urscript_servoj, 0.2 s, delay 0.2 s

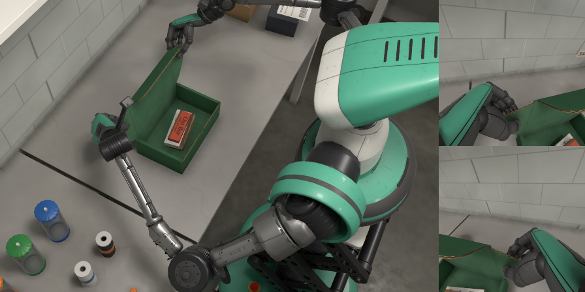R joints 73 57 -69 92 90 -47 44, 588 -163 184, -9 64 -76, 99 0 -12, 9, tips 15 33 124, 21 57 125, 4 57 125, -12 55 122, -28 56 109. L joints 50 43 -37 94 69 -62 46, 587 133 187, -7 -64 -76, -99 -1 10, 11, tips 15 -33 124, 21 -62 125, 4 -57 125, -12 -55 122, -28 -56 109. Torso joints 285. Base. Camera 70 706 1321, 19 -48 -85, -89 -46 6
servoj([1.2724, 0.9952, -1.2068, 1.6052, 1.5676, -0.8120, 0.7733]) # right
rq_move(230) # right
set_thumb([0.015, 0.033, 0.124]) # right
set_index([0.021, 0.057, 0.125]) # right
set_middle([0.004, 0.057, 0.125]) # right
set_ring([-0.012, 0.055, 0.122]) # right
set_little([-0.028, 0.056, 0.109]) # right
servoj([0.8783, 0.7541, -0.6384, 1.6457, 1.2061, -1.0820, 0.8100]) # left
rq_move(226) # left
set_thumb([0.015, -0.033, 0.124]) # left
set_index([0.021, -0.062, 0.125]) # left
set_middle([0.004, -0.057, 0.125]) # left
set_ring([-0.012, -0.055, 0.122]) # left
set_little([-0.028, -0.056, 0.109]) # left
set_torso([0.285])
set_base([0.000, 0.000, 0.0000])

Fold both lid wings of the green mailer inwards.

servoj([1.2903, 1.0569, -1.2567, 1.8211, 1.1422, -0.8406, 1.3774]) # right
rq_move(255) # right
set_thumb([0.015, 0.038, 0.124]) # right
set_index([0.021, 0.051, 0.125]) # right
set_middle([0.004, 0.051, 0.125]) # right
set_ring([-0.012, 0.051, 0.122]) # right
set_little([-0.028, 0.052, 0.109]) # right
servoj([0.8261, 0.7902, -0.6608, 1.8483, 0.8760, -1.1328, 1.2737]) # left
rq_move(244) # left
set_thumb([0.015, -0.034, 0.124]) # left
set_index([0.021, -0.055, 0.125]) # left
set_middle([0.004, -0.051, 0.125]) # left
set_ring([-0.012, -0.051, 0.122]) # left
set_little([-0.028, -0.053, 0.109]) # left
